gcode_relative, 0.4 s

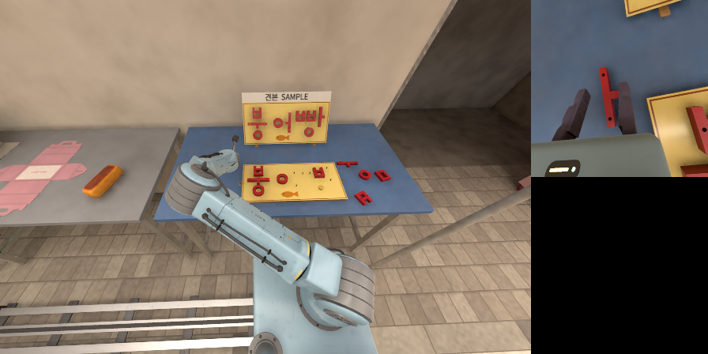R 671 299 869, 77 -6 -63, -7 -100 1, 42. Camera 16 181 1515, 62 -3 -78, -6 -100 0

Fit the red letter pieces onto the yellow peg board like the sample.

G91 G1 X1.4 Y2.8 Z-6.5 A0.0 B0.0 C-0.2 S41.8
